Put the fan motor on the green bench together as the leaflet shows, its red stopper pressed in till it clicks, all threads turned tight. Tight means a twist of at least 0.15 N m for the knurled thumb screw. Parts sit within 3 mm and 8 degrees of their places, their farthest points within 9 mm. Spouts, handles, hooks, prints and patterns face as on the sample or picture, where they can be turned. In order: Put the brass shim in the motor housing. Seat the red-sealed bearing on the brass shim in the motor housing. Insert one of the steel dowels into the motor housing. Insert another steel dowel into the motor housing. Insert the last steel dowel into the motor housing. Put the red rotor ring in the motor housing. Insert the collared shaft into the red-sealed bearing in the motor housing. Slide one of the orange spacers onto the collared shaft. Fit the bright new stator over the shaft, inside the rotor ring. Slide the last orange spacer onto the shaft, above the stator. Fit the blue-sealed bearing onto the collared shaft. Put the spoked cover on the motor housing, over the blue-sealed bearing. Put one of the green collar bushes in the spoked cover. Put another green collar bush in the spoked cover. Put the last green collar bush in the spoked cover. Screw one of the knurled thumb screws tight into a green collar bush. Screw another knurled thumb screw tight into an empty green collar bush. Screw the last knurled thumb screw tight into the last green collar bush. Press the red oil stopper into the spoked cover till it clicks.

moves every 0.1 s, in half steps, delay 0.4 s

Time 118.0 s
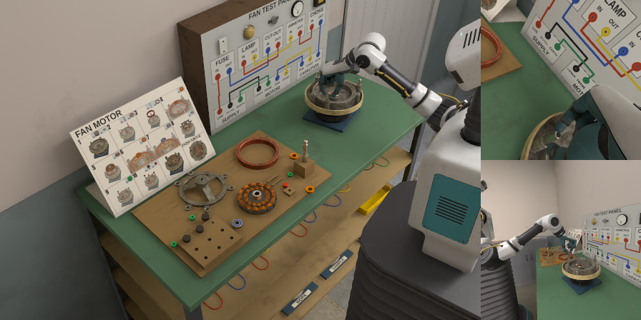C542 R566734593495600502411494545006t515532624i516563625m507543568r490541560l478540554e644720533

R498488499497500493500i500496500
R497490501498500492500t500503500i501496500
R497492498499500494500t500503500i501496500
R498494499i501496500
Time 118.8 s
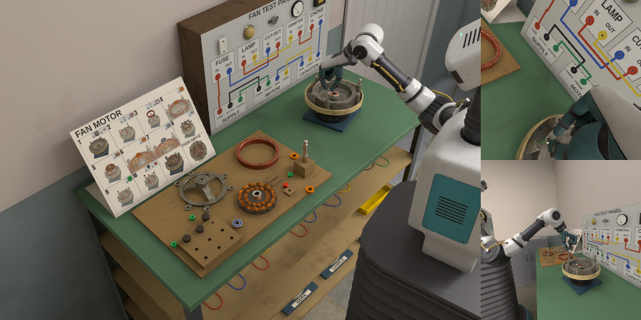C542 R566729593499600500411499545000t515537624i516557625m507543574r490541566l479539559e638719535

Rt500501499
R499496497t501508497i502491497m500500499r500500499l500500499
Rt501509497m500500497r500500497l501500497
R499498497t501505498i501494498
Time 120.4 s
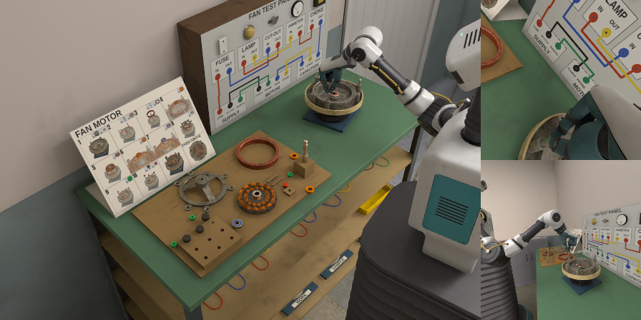C542 R566731593500600500411500545000t515541624i517550625m507544568r490541561l479540555e637720534

R502524497m500501498
R504526498
R503524499
hold
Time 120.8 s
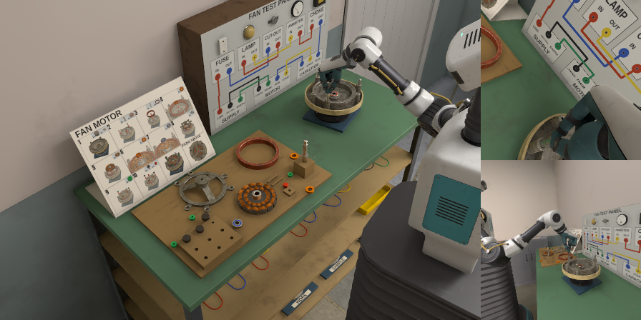C542 R565732593499600501411499545000t514541624i517550625m507544565r490542558l478541552e637721533

hold
R506522499
hold
R506526499
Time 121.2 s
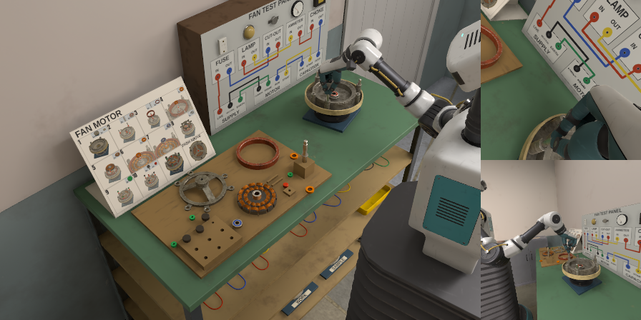C542 R565733593499600501411498545000t514541624i517550625m507545563r490543556l478542551e638721533

R506530499
R506536499
R504540498
R504542498
R504544498
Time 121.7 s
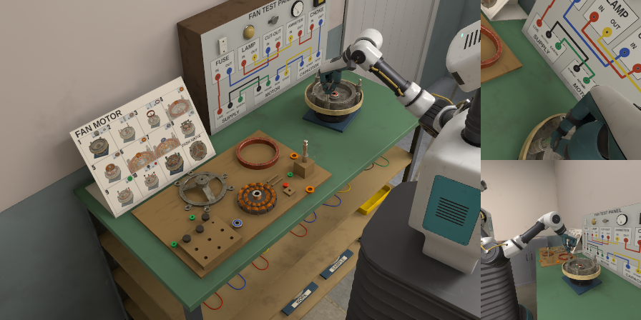C542 R565733593499600501411498545000t514541624i517550625m507545563r490543556l478542551e638721533

R504540498
hold
hold
R501526498
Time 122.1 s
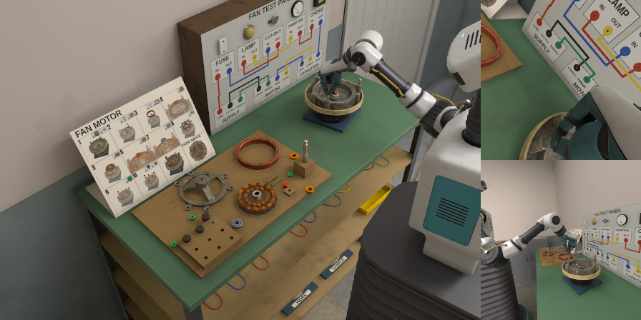C542 R566734593498600502411498545000t514541624i517550625m507545563r490543556l478542551e639721533

R501512498
R499500497
R499488497
R499482497t503516494i503485493m500499502r500499502l501499501
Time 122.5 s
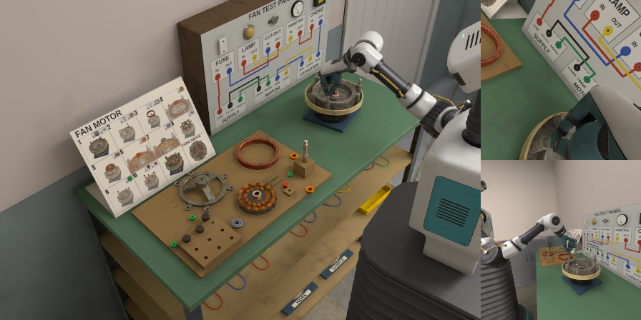C542 R566734593498600502411497545000t514541624i517549625m507545563r490543556l478542551e639721533

R499480497t502503498i500499498m500499506r500497504l501498505
R500484496t502494500i499508500m500499510r500498508l500499505
Rt501493501i499509501m500499509l500499504
Ri499507501r500500504
